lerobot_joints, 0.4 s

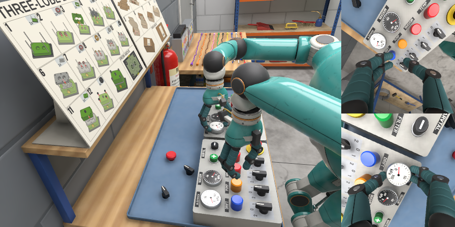R joints 112 35 -64 91 -85 93 -125, 476 48 905, -7 14 -99, 90 43 0, 48, tips 0 -33 145, 12 33 146, -12 32 146. L joints 128 103 -84 119 -68 95 -97, 410 339 988, 0 0 -100, -79 -62 0, 21, tips 0 20 145, 12 -18 147, -12 -19 147. Torso joints 381. Base. Camera 460 786 1435, 20 -82 -54, -98 -19 -8
{"right_j1.pos": 112.2, "right_j2.pos": 35.4, "right_j3.pos": -63.7, "right_j4.pos": 90.8, "right_j5.pos": -85.0, "right_j6.pos": 92.7, "right_j7.pos": -125.1, "right_grip.pos": 38, "right_thumb_x.pos": 0.0, "right_thumb_y.pos": -32.8, "right_thumb_z.pos": 145.2, "right_index_x.pos": 11.5, "right_index_y.pos": 32.9, "right_index_z.pos": 146.5, "right_middle_x.pos": -11.5, "right_middle_y.pos": 32.2, "right_middle_z.pos": 146.2, "left_j1.pos": 128.3, "left_j2.pos": 102.9, "left_j3.pos": -83.6, "left_j4.pos": 119.4, "left_j5.pos": -68.5, "left_j6.pos": 95.2, "left_j7.pos": -96.9, "left_grip.pos": 17, "left_thumb_x.pos": 0.0, "left_thumb_y.pos": 19.7, "left_thumb_z.pos": 145.4, "left_index_x.pos": 11.5, "left_index_y.pos": -18.3, "left_index_z.pos": 146.5, "left_middle_x.pos": -11.5, "left_middle_y.pos": -18.5, "left_middle_z.pos": 146.6, "t1.pos": 380.6, "forward.pos": 0.0, "left.pos": 0.0, "turn_left.pos": 0.0}

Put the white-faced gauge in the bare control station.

{"right_j1.pos": 111.8, "right_j2.pos": 35.3, "right_j3.pos": -63.9, "right_j4.pos": 91.0, "right_j5.pos": -85.3, "right_j6.pos": 92.3, "right_j7.pos": -125.1, "right_grip.pos": 26, "right_thumb_x.pos": 0.0, "right_thumb_y.pos": -20.1, "right_thumb_z.pos": 142.6, "right_index_x.pos": 11.5, "right_index_y.pos": 22.7, "right_index_z.pos": 144.8, "right_middle_x.pos": -11.5, "right_middle_y.pos": 22.0, "right_middle_z.pos": 144.3, "left_j1.pos": 128.3, "left_j2.pos": 102.9, "left_j3.pos": -83.6, "left_j4.pos": 119.5, "left_j5.pos": -68.5, "left_j6.pos": 95.2, "left_j7.pos": -96.9, "left_grip.pos": 17, "left_thumb_x.pos": 0.0, "left_thumb_y.pos": 19.3, "left_thumb_z.pos": 145.7, "left_index_x.pos": 11.5, "left_index_y.pos": -18.6, "left_index_z.pos": 146.9, "left_middle_x.pos": -11.5, "left_middle_y.pos": -18.4, "left_middle_z.pos": 147.0, "t1.pos": 380.6, "forward.pos": 0.0, "left.pos": 0.0, "turn_left.pos": 0.0}
